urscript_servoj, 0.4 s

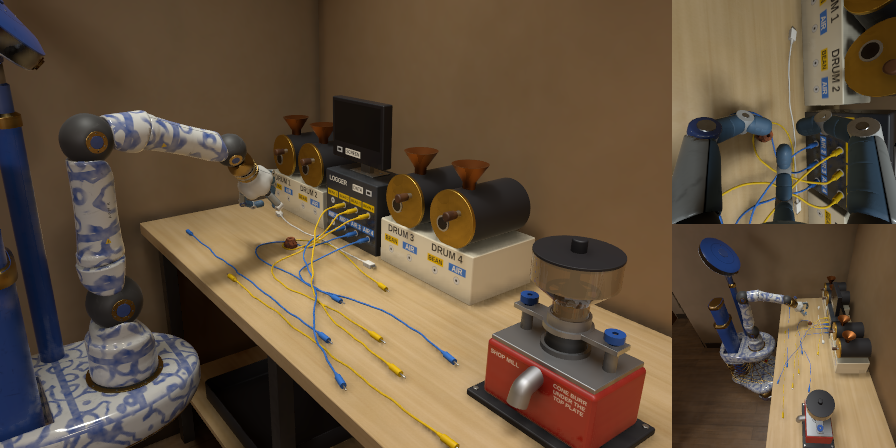R joints -4 -7 7 116 34 32 12, 514 162 126, 59 40 -70, 78 -50 37, 30, tips 0 -23 133, 20 12 132, -19 11 132. Torso joints 277. Base. Camera -171 -1165 599, 52 78 -34, 83 -56 -1
servoj([-0.0709, -0.1222, 0.1139, 2.0301, 0.5909, 0.5625, 0.2148])
rq_move(201)
set_thumb([0.000, -0.023, 0.133])
set_index([0.020, 0.012, 0.132])
set_middle([-0.019, 0.011, 0.132])
set_torso([0.277])
set_base([0.000, 0.000, 0.0000])

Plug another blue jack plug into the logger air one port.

servoj([-0.1955, -0.1316, 0.1121, 2.0707, 0.7485, 0.7595, -0.1779])
rq_move(202)
set_middle([-0.020, 0.011, 0.132])
